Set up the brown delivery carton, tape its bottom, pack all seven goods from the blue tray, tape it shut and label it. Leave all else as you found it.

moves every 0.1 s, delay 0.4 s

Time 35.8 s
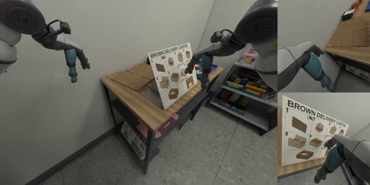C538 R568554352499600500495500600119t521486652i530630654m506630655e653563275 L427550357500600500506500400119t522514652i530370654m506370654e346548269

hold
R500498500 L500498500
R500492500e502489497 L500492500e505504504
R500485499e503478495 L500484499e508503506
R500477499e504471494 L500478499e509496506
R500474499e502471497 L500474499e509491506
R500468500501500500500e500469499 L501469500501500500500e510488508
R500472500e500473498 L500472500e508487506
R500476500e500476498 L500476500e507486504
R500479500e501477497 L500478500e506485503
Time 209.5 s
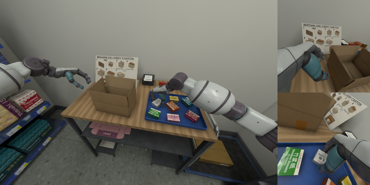C538 R535625384502600497436504577052t521519654i530592655m506592655e636586290 L402588390563577488481500402055t522479653i529404654m505404654e339549260

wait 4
R500499501
hold
hold
hold
R499481500e501490504
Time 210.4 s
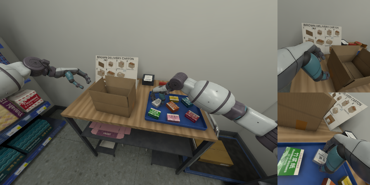C538 R535625384502600497436504577050t521522653i530592655m506592655e636586290 L402588390563577488481500402055t522479653i529404654m505404654e339549260

R497462499500499500500e500483509
R490449499501494500500e497480514
R482452496500488501500
R476450497500484501500
R473450497500483501500
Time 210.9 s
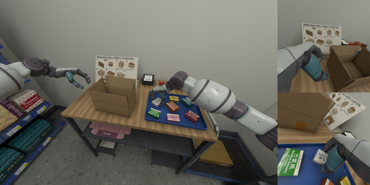C538 R535621384502600497436504577050t521522653i530592655m506592655e635586290 L402588390563577488481500402055t522479653i529404654m505404654e339549260

R471450496500483501500
R471450496500483501500
R471451496500482501500e475480527
R469455497500483501500e473479527
R465463500499485500500
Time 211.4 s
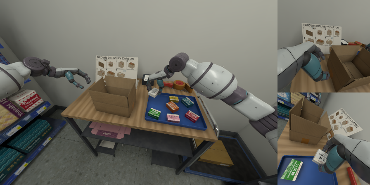C538 R525596382502600499420502560050t521522653i530592655m506592655e631577299 L402588390563577488481500402055t522479653i529404654m505404654e339549260

R459473504499488498500
R451484507498492495500
R446493510498495494500
R443499511498496493500
R444502512499496493500e445483524
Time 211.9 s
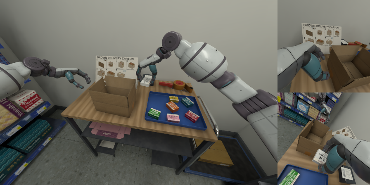C538 R508574381501600499406502535050t521522653i530592655m506592655e618568313 L402588390563577488481500402055t522479653i529404654m505404654e339549260

R446505511499497494500
R453511510499497495500
R469528506
R486544503
R499556501501500500500e505528494
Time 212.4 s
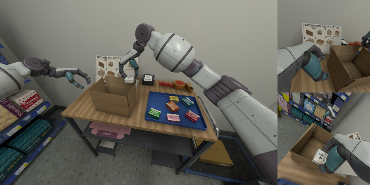C538 R482571386513599496404513526050t521522653i530592655m506592655e591560327 L402588390563577488481500402055t522479653i529404654m505404654e339549260

R502557500e508528492
R502557500e507528492
R500558499e506530491
R499558499
R499555499
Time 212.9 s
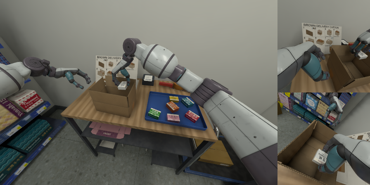C538 R471587388517598495404518524050t521522653i530592655m506592655e578564330 L402588390563577488481500402055t522479653i529404654m505404654e339549260

R500544499
R501530499
R500514500
R500506500
hold
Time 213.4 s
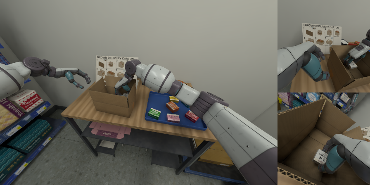C538 R471618388517598495404518524050t521522653i530592655m506592655e580579326 L402588390563577488481500402055t522479653i529404654m505404654e339549260

hold
Rt502509499i499494499m500496499
Rt501503500i500498500m500499500
Rt499500500i500501500m500501500
Rt499500500
Rt499499500i500501500m500501500
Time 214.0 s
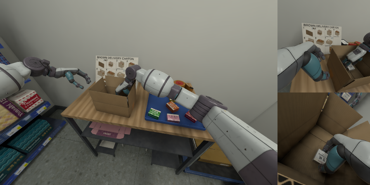C538 R471624388517598496404517524050t521522653i530592655m506592655e580583324 L402588390563577488481500402055t522479653i529404654m505404654e339549260

Rt500499500m500501500
Rt500497500i500503500m500503500
Rt500495500i500505500m500505500
Rt500497500
Rt500499500
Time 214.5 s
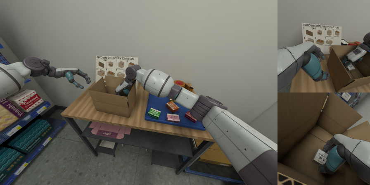C538 R471624388517599496404517524053t521520653i530594655m506594655e580583324 L402588390563577488481500402055t522479653i529404654m505404654e339549260

R500496500t500501500
R500478500
R500457500e500477508
R500444500e499470510
R500443500e498470510
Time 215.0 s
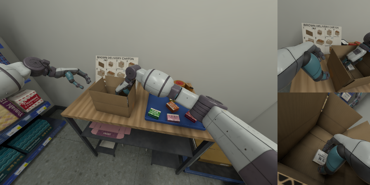C538 R471624388517599496404517524062t521516653i530599655m506599655e580583324 L402588390563577488481500402055t522479653i529404654m505404654e339549260

R500444500
R500444501
R500443501
R502446500t500499500i500501500m500502500
R513455498500499501500t500495500i500505500m500505500e506477503
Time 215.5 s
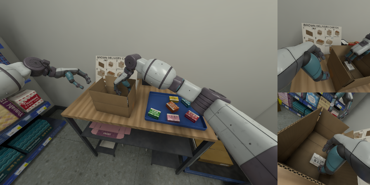C538 R471604388517599496404517524062t521517653i530599655m506599655e580573328 L402588390563577488481500402055t522479653i529404654m505404654e339549260

R527469496500498502500t500494500i500506500m500506500e522487497
R543482494500497504500e538499490
R553492491500496505500
R558497490500495505500
R558498490500495505500
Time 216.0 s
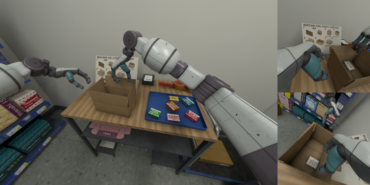C538 R473577387516599496404517523065t521515653i530601655m506601655e579560331 L402588390563577488481500402055t522479653i529404654m505404654e340549260

R556498491500495505500
R556498491500495505500e546508475
R556502492500494504500
R557506495500493503500
R555513497499492502500
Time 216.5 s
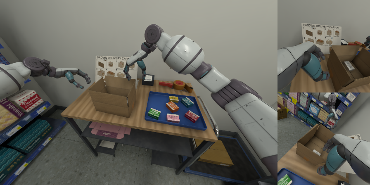C538 R494572384509600498402509517073t521511653i530605655m506605655e601563323 L402588390563577488481500402055t522479653i529404654m505404654e339549260

R553517500499492501500
R552521502499492499500e524505480
R552522503499491499500e522503481
R552523502499491499500e520503482
R552523502499491499500e518504483
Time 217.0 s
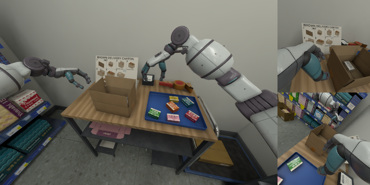C538 R525573380501600501400501506074t521511653i530605655m506605655e621568311 L402588390563577488481500402055t522479653i529404654m505404654e339549260

R552523503500491498500e516502484
R552522503500491498500
R552522502499491499500
R552522502499491499500
R552522502500492499500
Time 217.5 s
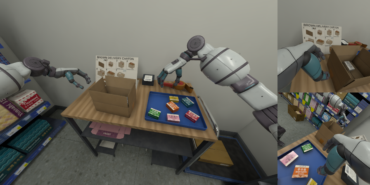C538 R551584381501600500400501490074t521511653i530605655m506605655e632570301 L402588390563577488481500402055t522479653i529404654m505404654e339549260

R552522503500492498500
R552522503500491498500e508497492
R548521502500491499500e506496495
R531514501
hold
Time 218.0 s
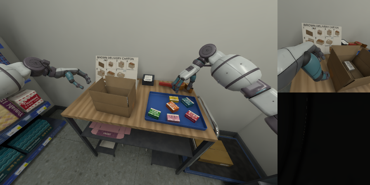C538 R578595382502600501403502475074t521511653i530605655m506605655e639572294 L402588390563577488481500402055t522479653i529404654m505404654e339549260

R500501501500500498500
hold
hold
R500520500500499500500
R500539500
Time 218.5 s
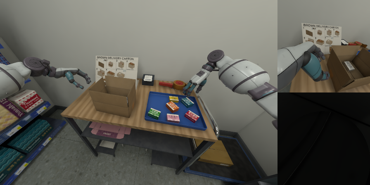C538 R596603383502600501406502465074t521511653i530605655m506605655e641571291 L402588390563577488481500402055t522479653i529404654m505404654e339549260

R499546500499499500500
R500536501
R499530500
R499527499e500507497
R500516499
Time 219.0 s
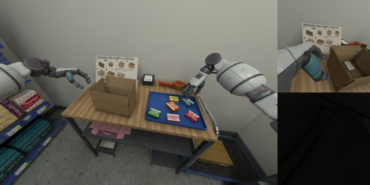C538 R596611384503600501407503464074t521511653i530605655m506605655e641574291 L402588390563577488481500402055t522479653i529404654m505404654e339549260

R501506500
hold
Rt500503500i500499500m500498500
Rt500507500i500496500m500495500
Rt500510500i500492500m500491500
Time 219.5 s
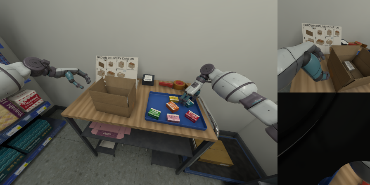C538 R596625383503600500407503464074t521511653i530605655m506605655e640579289 L402588390563577488481500402055t522479653i529404654m505404654e339549260

Rt500511500i500490500m500490500
Rt500510500i500489500m500489500
Rt500509500i500489500m500489500
Rt500500499i500499499m500500499
Rt501506499i500498499m500500499
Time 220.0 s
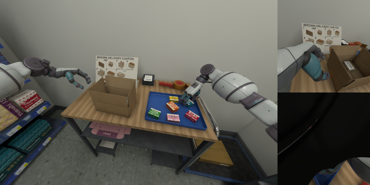C538 R596625383503600500407503464063t521517653i530601655m506600655e640579289 L402588390563577488481500402055t522479653i529404654m505404654e339549260

Rt501511498i500496499m500499499
Rt501511498i500494499m500497499
Rt501512498i500491499m500495499
Rm500494499
Rt500511499
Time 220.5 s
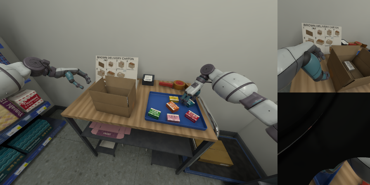C538 R596625383503600500407503464052t521521653i530594655m506593655e640579289 L402588390563577488481500402055t522479653i529404654m505404654e339549260

hold
hold
hold
R498482500
R494465499
R483458496501503500500
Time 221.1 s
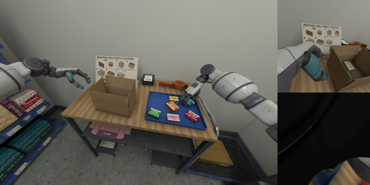C538 R596626383503600500407503464050t521522653i530593655m506592655e640579289 L402588390563577488481500402055t522479653i529404654m505404654e339549260

R471465492500506500500
R461471490500507500500e503495499
R455473489500508501500
R452474488500509501500
R452474487500509502500
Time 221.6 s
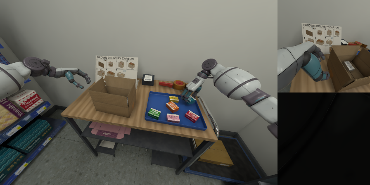C538 R593615383503600501406503465050t521522653i530593655m506592655e640576290 L402588390563577488481500402055t522479653i529404654m505404654e339549260

R452474488500509502500
R452474488500509502500e495497507
R451474488500509501500e494495509
R451474487500509501500
R451474488500509502500
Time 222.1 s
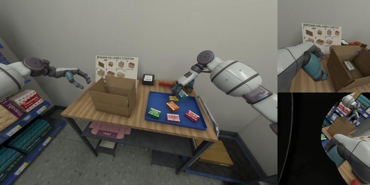C538 R571601377503600501402504478050t521522653i530593655m506592655e641574290 L402588390563577488481500402055t522479653i529404654m505404654e339549260

R452474488500509502500
R452474488500509501500
R452474488500509501500e485492517
R451475489500509501500
R452477490500509501500
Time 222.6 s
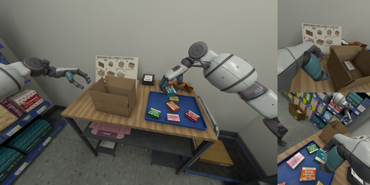C538 R547587371502600500400502494050t521522653i530593655m506592655e637573295 L402588390563577488481500402055t522479653i529404654m505404654e339549260

R450481492500508500500
R448486496500506499500
R445492500500504497500
R444497503499504496500e458490529
R443500505499503496500e454487529
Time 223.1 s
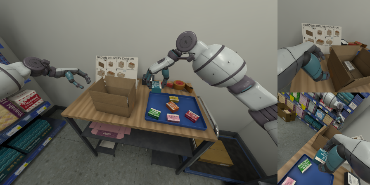C538 R522574365502600500401502510050t521522653i530593655m506592655e628569305 L402588390563577488481500402055t522479653i529404654m505404654e339549260

R444500506499503495500
R444501506500503495500
R444502506500503495500
R449507505500502496500
R457515504500502496500
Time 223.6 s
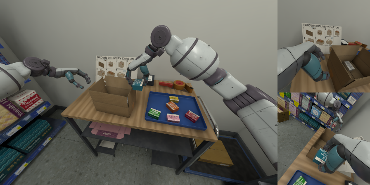C538 R495571365508600497402508519050t521522653i530593655m506592655e608565319 L402588390563577488481500402055t522479653i529404654m505404654e339549260

R474531503
R489545502e497521497
R500555501e509528492
R502556500e510529490
R501557499e508531489
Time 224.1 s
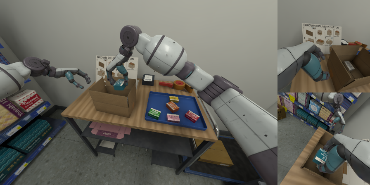C538 R469573367517598495404517523050t521522653i530593655m506592655e583561330 L402588390563577488481500402055t522479653i529404654m505404654e339549260

R500557499e507530489
R500557499e505529490
R500553500e504526490
R501542500
R501528500
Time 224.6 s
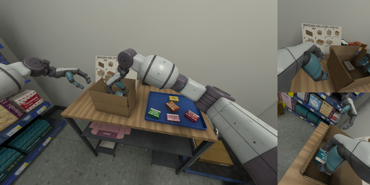C538 R466599367517598495404518523050t521522653i530593655m506592655e583573327 L402588390563577488481500402055t522479653i529404654m505404654e339549260

R500514499
R500506499
hold
hold
hold
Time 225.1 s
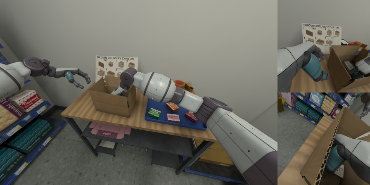C538 R466622367517598495404518523050t521522653i530593655m506592655e585585322 L402588390563577488481500402055t522479653i529404654m505404654e339549260

Rt501506499i500496499m500498499
Rt500499500i500499500m500499500
Ri500501500m500501500
hold
Rt500501500i500501500m500502500
Rt500499500i500501500
Rt500495500i500505500m500505500
Rt500495500i500506500m500505500
Rt500497500i500504500
hold
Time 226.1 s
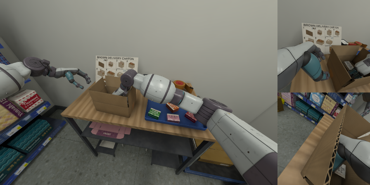C538 R466624367517598496404517523054t521520653i530594655m505594655e585586322 L402588390563577488481500402055t522479653i529404654m505404654e339549260

R500488500t500501500
R500468500
R500449501
R499444500e496471511
R499444500e496470511
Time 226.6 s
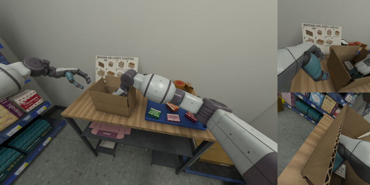C538 R466624367517598496404517523064t521516653i530600655m505599655e585586322 L402588390563577488481500402055t522479653i529404654m505404654e339549260

R500444501e494470511
R500445501e493471510
R500445501e492469509
R506450499t500497500i500503500m500503500
R517460497500499502500t500495500i499505500m500505500
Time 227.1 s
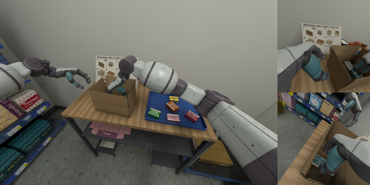C538 R466601367517599496404517523063t521516653i530600655m505599655e584575326 L402588390563577488481500402055t522479653i529404654m505404654e339549260

R532474495500497503500
R546486494500495505500i500502500
R555494493500494505500
R557497492500494506500e552511477
R556498491501494506500e552509474
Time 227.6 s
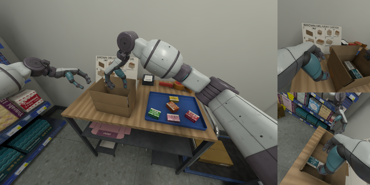C538 R469576367516599496404516523068t521514653i530603655m505602655e584562329 L402589390563577488481500402055t522479653i529404654m505404654e340549260

R556499492500494505500
R555503494500493504500
R553509498499492503500
R551517502499490502500
R549522506499489500500
